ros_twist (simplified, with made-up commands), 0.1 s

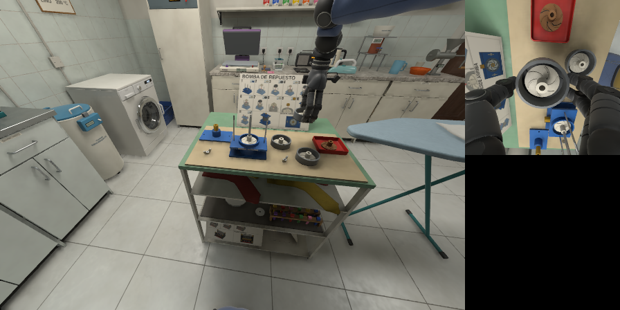R 832 -251 173, 0 0 -100, -100 4 0, 88, tips 0 -57 177, 15 53 178, -15 53 178. Base. Camera 141 4 465, 77 9 -63, 11 -99 0

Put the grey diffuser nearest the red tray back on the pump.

twist: {linear: {x: -0.071, y: 0.196, z: 0.090}, angular: {x: 0.00, y: 0.00, z: 0.00}}
gripper: {position: 0.073}
thumb: {thumb_x: 0.000, thumb_y: 0.000, thumb_z: 0.000}
index: {index_x: 0.000, index_y: 0.000, index_z: 0.000}
middle: {middle_x: 0.000, middle_y: 0.000, middle_z: 0.000}
cmd_vel: {linear: {x: 0.000, y: 0.000}, angular: {z: 0.00}}
